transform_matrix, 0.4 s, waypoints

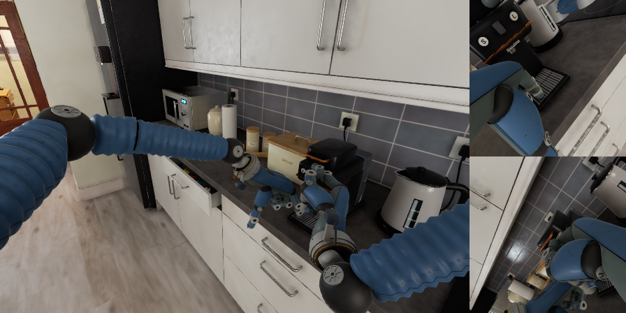R 706 21 248, 68 73 1, 73 -68 0, 0, tips 53 128 144, 37 173 196, 9 64 103, -18 60 95. L 785 64 34, 2 -5 -100, -47 88 -6, 110, tips 27 18 196, 26 -167 197, 11 -70 120, -19 -65 106. Camera 112 26 593, 87 25 -43, 27 -96 0
right matrix: -0.003 0.729 0.685 0.706 -0.005 -0.685 0.729 0.021 1.000 -0.001 0.006 0.248; gripper: 0.000; thumb: 0.053 0.128 0.144; index: 0.037 0.173 0.196; middle: 0.009 0.064 0.103; ring: -0.018 0.060 0.095
left matrix: -0.880 -0.474 0.024 0.785 -0.474 0.879 -0.051 0.064 0.003 -0.056 -0.998 0.034; gripper: 0.110; thumb: 0.027 0.018 0.196; index: 0.026 -0.167 0.197; middle: 0.011 -0.070 0.120; ring: -0.019 -0.065 0.106

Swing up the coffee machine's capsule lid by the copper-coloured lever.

right matrix: -0.001 0.727 0.687 0.713 -0.003 -0.687 0.727 0.015 1.000 -0.001 0.003 0.263; thumb: 0.054 0.129 0.142; index: 0.037 0.172 0.197
left matrix: -0.880 -0.475 0.022 0.780 -0.475 0.879 -0.046 0.071 0.003 -0.051 -0.999 0.016; thumb: 0.027 0.017 0.196; index: 0.027 -0.167 0.197; middle: 0.010 -0.070 0.120
